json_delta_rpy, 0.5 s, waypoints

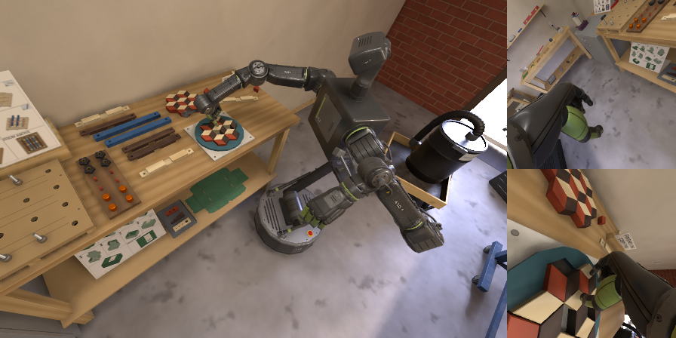R 541 -267 55, -43 1 -90, 1 -100 -2, 26, tips 15 18 124, 15 75 125, 6 43 74, -10 41 65, -22 40 58. L 335 431 282, 1 0 -100, -97 -26 -1, 29, tips 14 -16 124, 15 -77 125, 6 -43 74, -10 -41 66, -21 -39 59. Base. Camera 647 678 889, -23 -57 -79, -97 20 14

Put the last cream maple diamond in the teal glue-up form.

{"right": {"position": {"x": -3.7, "y": -9.4, "z": 36.4}, "rotation": {"roll": 0.0, "pitch": -1.0, "yaw": -0.9}, "grip": 0.30, "thumb": {"thumb_x": 0.0, "thumb_y": -2.0, "thumb_z": 0.0}, "index": {"index_x": 0.0, "index_y": 2.0, "index_z": 0.0}, "middle": {"middle_x": 0.0, "middle_y": 0.4, "middle_z": -0.5}, "ring": {"ring_x": 0.0, "ring_y": -1.0, "ring_z": 1.0}, "little": {"little_x": 0.6, "little_y": -1.0, "little_z": 1.6}}, "left": {"position": {"x": 0.0, "y": -0.1, "z": 0.1}, "thumb": {"thumb_x": 0.1, "thumb_y": 0.8, "thumb_z": 0.0}, "index": {"index_x": -0.1, "index_y": 0.2, "index_z": 0.0}, "middle": {"middle_x": 0.0, "middle_y": -0.2, "middle_z": -0.6}, "ring": {"ring_x": 0.0, "ring_y": 0.0, "ring_z": -0.5}, "little": {"little_x": -0.6, "little_y": -0.1, "little_z": -0.6}}, "base": {"forward": 0.0, "left": 0.1, "turn_left": 0.0}}
